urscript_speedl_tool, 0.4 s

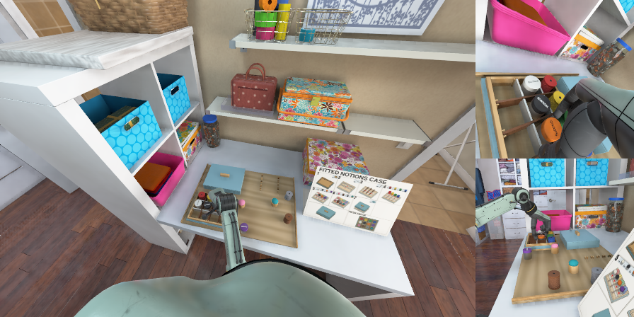R -116 811 418, 0 100 0, -43 0 90, 36, tips 19 18 149, 19 92 150, 8 53 87, -13 50 77. Base. Head 33 46. Camera 878, 0 72 70, 100 0 0

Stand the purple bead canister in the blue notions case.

speedl(in_tool([-0.009, -0.016, -0.044, -0.01, -0.01, -0.04]), a=5)
rq_move(179)
set_thumb([0.000, 0.006, 0.000])
set_index([0.000, 0.000, 0.000])
set_middle([0.000, -0.001, 0.002])
set_ring([0.000, 0.000, 0.004])
set_base([0.000, 0.000, 0.000])
set_head([0.00, 0.00])
